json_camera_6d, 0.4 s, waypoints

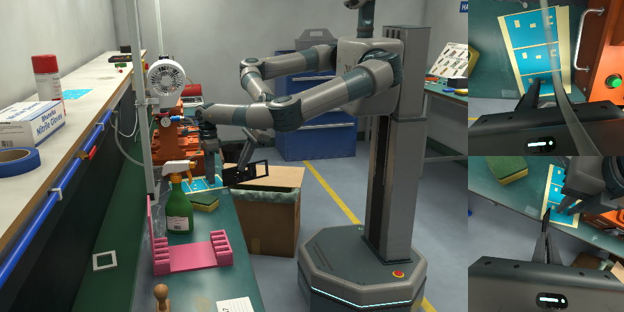R 27 40 1581, -38 87 31, -36 -45 82, 5. L -91 87 1624, 3 94 33, -32 -30 90, 31. Base. Camera 632, -3 -94 -33
{"right": {"position": [0.027, 0.040, 1.581], "rotation": [-0.855, -0.198, -0.480, -0.357, -0.446, 0.820], "gripper": 0.005}, "left": {"position": [-0.091, 0.087, 1.624], "rotation": [-0.947, 0.134, -0.292, -0.319, -0.304, 0.897], "gripper": 0.031}, "base": [0.000, 0.000, 0.000]}

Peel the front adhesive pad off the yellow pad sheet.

{"right": {"position": [0.024, 0.037, 1.584], "rotation": [-0.858, -0.195, -0.476, -0.344, -0.469, 0.814], "gripper": 0.000}, "left": {"position": [-0.091, 0.095, 1.627], "rotation": [-0.946, 0.138, -0.292, -0.321, -0.308, 0.896], "gripper": 0.031}, "base": [0.000, 0.000, 0.000]}
